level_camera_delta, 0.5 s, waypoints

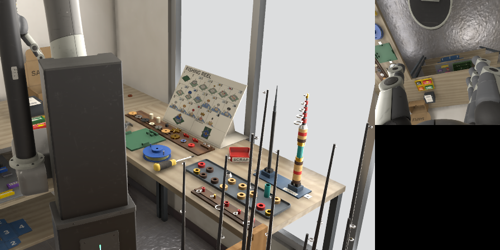R -604 419 1515, 0 100 0, -91 0 -42, 152, tips 0 -92 176, 30 90 178, 0 90 178, -30 90 178. Base. Camera 856, 1 39 92, 100 -1 0

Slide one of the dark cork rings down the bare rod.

R500501502500500500500 B500500405
